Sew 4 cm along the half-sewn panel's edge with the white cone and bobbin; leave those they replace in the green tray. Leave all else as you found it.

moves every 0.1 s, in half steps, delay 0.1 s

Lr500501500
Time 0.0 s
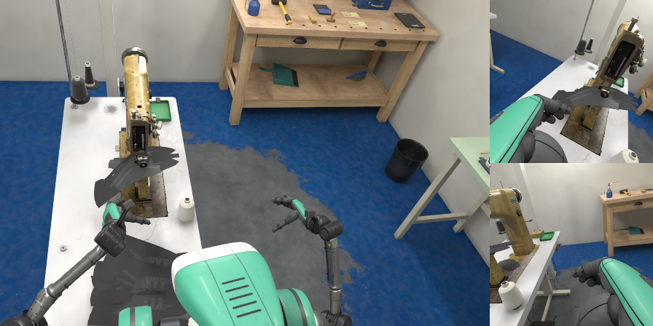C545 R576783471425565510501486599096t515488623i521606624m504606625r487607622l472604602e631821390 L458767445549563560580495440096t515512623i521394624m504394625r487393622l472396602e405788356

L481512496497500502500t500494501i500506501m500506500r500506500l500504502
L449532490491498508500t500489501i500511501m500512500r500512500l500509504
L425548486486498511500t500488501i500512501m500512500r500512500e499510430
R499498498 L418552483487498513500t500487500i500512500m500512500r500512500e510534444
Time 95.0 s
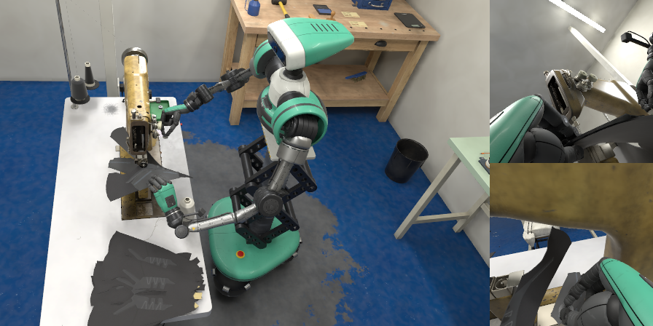C545 R467787563484576437404502527000t515538624i516556625m507544566r490542559l479541553e531782661 L468798508439517578511599487000t515463626i522448626m503450626r488453622l473451610e571788489

R481498451
R480504449
R481508448
R480508446
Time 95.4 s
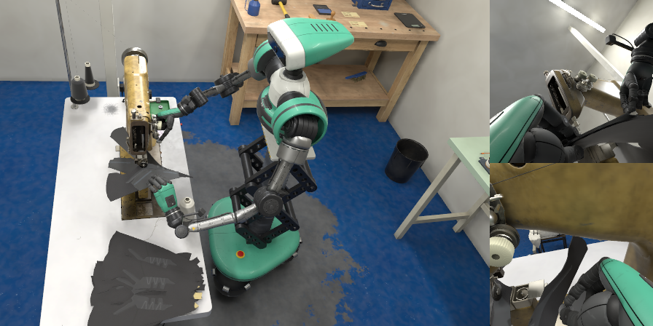C545 R462786553485576437403502526000t515538624i516556625m507544566r490542559l479541553e525782650 L468798508439517578511599487000t515463626i522448626m503450626r488453622l473451610e571788489

R480508446
R480508449
R481510448
R482508452e488488458
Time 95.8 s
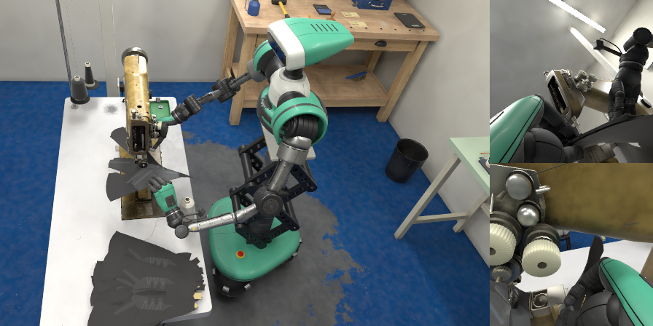C545 R458788542485576437403502526000t515538624i516556625m507544566r490542559l479541553e523781640 L468798508439517578511599487000t515463626i522448626m503450626r488453622l473451610e571788489

R490504469e490490473
R495500489
hold
hold
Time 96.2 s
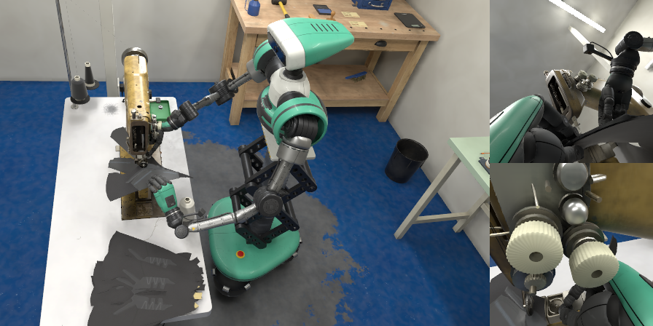C545 R455789535484576437403502526000t515538624i516556625m507544566r490542559l479541553e521780634 L468798508439517578511599487000t515463626i522448626m503450626r488453622l473451610e571788489

hold
R492502491
R484504482t501506498i501495498r500500499
R481502477m500500499l500500499
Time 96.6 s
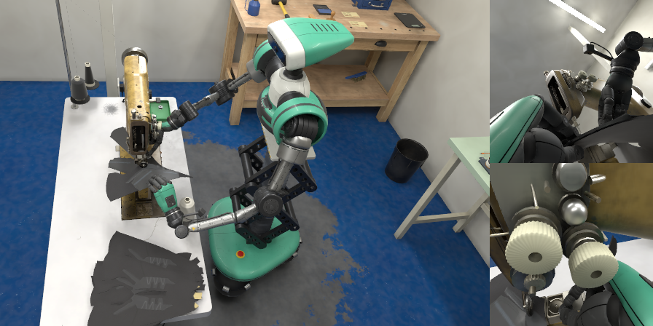C545 R455789535484576436403502526000t515538624i516556625m507544566r490542559l479541553e521780633 L468798508439517578511599487000t515463626i522448626m503450626r488453622l473451610e571788489

R482502478
R488504484i500494498
R493508493r499501499
R499508498
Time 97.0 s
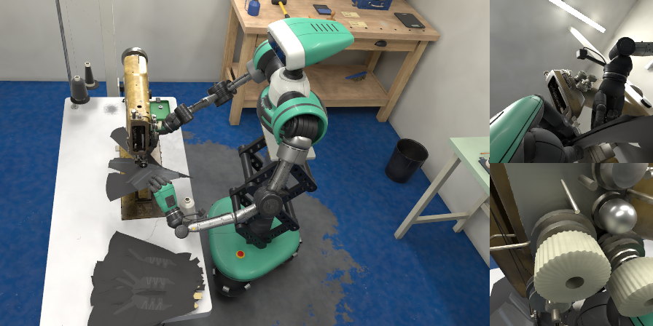C545 R451790530485576436403502526000t515538624i517557625m507544565r490542558l478541552e519778629 L468798508439517578511599487000t515463626i522448626m503450626r488453622l473451610e571788489

R500510500
hold
hold
hold
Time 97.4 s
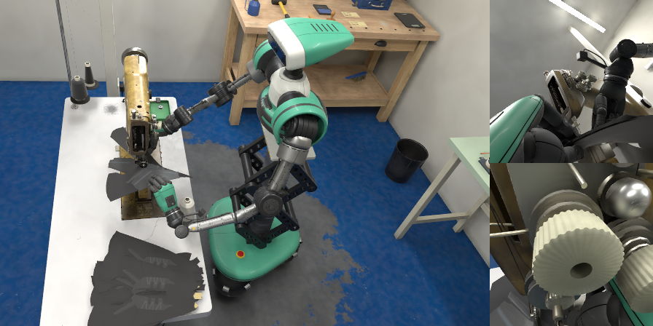C545 R451792530484576436403502526000t515538624i516557625m507544565r489543557l478541552e520778628 L468798508439517578511599487000t515463626i522448626m503450626r488453622l473451610e571788489

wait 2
R500500500
R500502500
R500504500500498500500
R498504501500492500500
R499502503500490500500
R499500503500492500500
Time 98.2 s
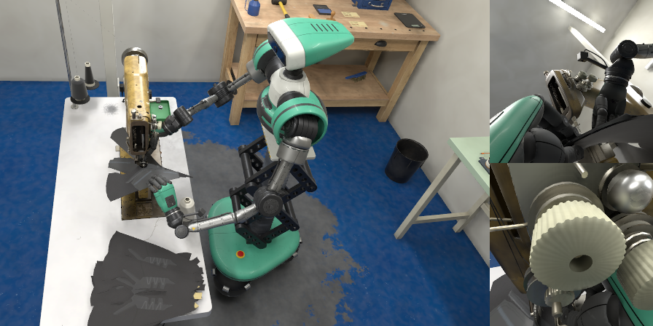C545 R451792530486576436403502524000t515538624i516557625m507544565r489543557l478541552e520778629 L468798508439517578511599487000t515463626i522448626m503450626r488453622l473451610e571788489

R501500502500498500500
R503502501500504500500
R503502498500510500500
R503500498500512500500
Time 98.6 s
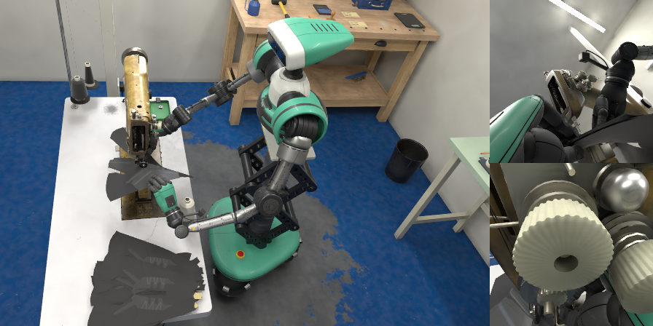C545 R451792530487575436402502522000t516538624i516557625m507544565r489543557l478541552e520778630 L468798508439517578511599487000t515463626i522448626m503450626r488453622l473451610e571788489

R501500497500514500500
R499500498500512500500
R498500501500508500500
R499500503500502500500
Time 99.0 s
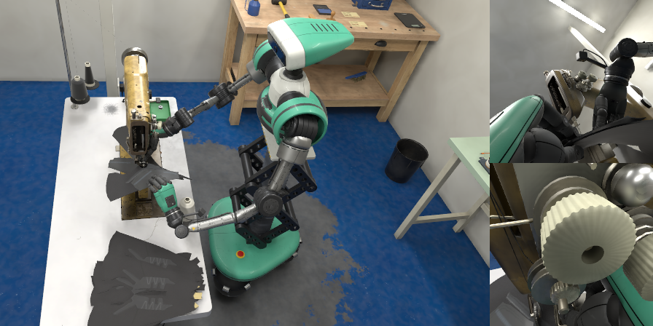C545 R451792530481575437405502530000t515538624i516557625m507544565r489543557l478541552e521779627 L468798508439517578511599487000t515463626i522448626m503450626r488453622l473451610e571788489

R499500503500496500500
R501500502500490500500
R502500499500488500500
R501502497500486500500
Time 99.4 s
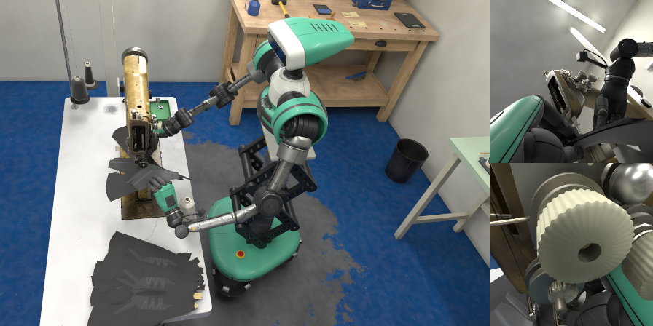C545 R451793530483576437404502528000t515538624i516557625m507544565r489543557l478541552e521779627 L468798508439517578511599487000t515463626i522448626m503450626r488453622l473451610e571788489

R499500498500488500500
R497500499500492500500
R497500499500498500500
R498502501500504500500
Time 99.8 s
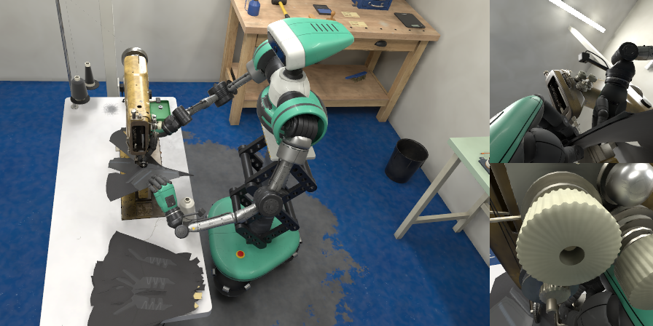C545 R451793530488576436402502521000t515539624i516557625m507544565r489543557l478541552e520779629 L468798508439517578511599487000t515463626i522448626m503450626r488453622l473451610e571788489

R501502502500510500500
R504502502500514500500
R504500500500514500500
R503500498500512500500
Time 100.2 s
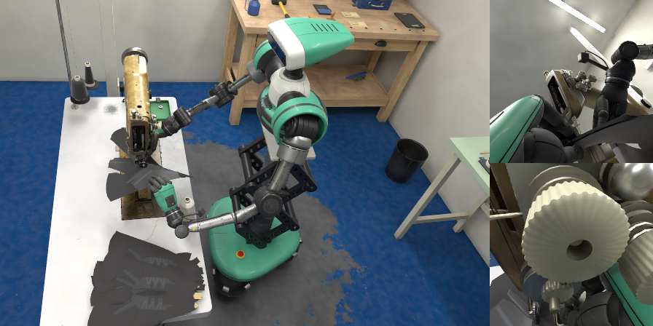C545 R451793530484576436404502526000t515538624i516556625m507544565r489543557l478541552e521779628 L468798508439517578511599487000t515463626i522448626m503450626r488453622l473451610e571788489

hold
R499502498
R497502499500496500500
R498500501500490500500
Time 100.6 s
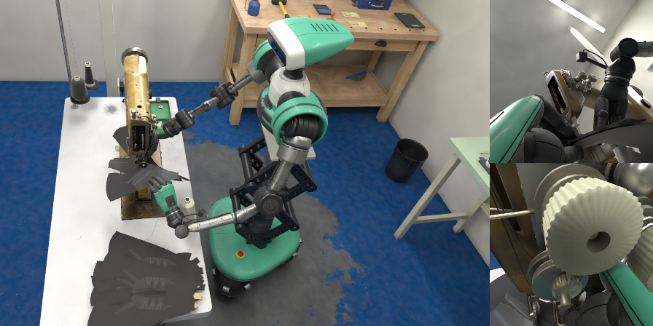C545 R451793530481576437405502531000t514538624i516557625m507544565r489543557l478541552e521780626 L468798508439517578511599487000t515463626i522448626m503450626r488453622l473451610e571788489

R499498503500490500500
hold
hold
hold
